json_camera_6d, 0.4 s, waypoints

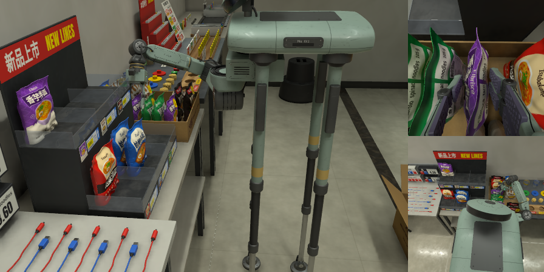R -298 -139 1692, -3 100 -5, -99 -3 12, 46. Base. Camera 1568, -3 -89 -46
{"arm": {"position": [-0.298, -0.139, 1.692], "rotation": [-0.118, -0.050, -0.992, -0.993, -0.026, 0.119], "gripper": 0.046}, "base": [0.000, 0.000, 0.000]}

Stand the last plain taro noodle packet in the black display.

{"arm": {"position": [-0.297, -0.139, 1.692], "rotation": [-0.119, -0.049, -0.992, -0.992, -0.025, 0.120], "gripper": 0.036}, "base": [0.000, 0.000, 0.000]}
